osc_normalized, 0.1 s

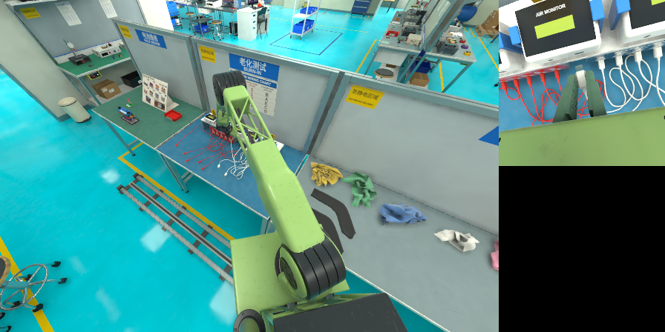R 1063 123 149, 37 -33 -87, -67 -74 0, 15. Base. Head -10 52. Camera 15 182 1088, 61 -11 -79, -17 -99 0

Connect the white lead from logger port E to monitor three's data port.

[0.011, -0.012, -0.003, 0.001, 0.003, -0.004, 1.00, 0.000, 0.000, 0.000, 0.000, 0.000]
